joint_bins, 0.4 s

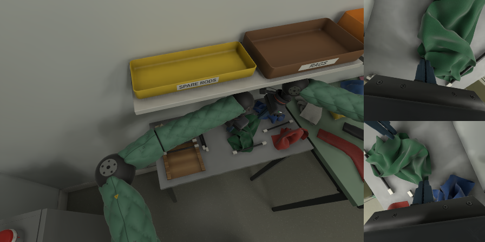R joints 88 54 -85 103 100 -79 -26, 783 -239 49, 0 31 -95, 97 -25 -8, 2. L joints 88 20 -87 96 88 -92 12, 762 -79 27, 0 0 -100, -89 -45 -1, 2. Torso joints 450. Base. Camera 417 211 748, 52 -9 -85, -21 -98 -3

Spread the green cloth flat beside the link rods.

128 128 128 128 128 128 128 0 130 131 131 130 130 125 83 0 128 128 128 128
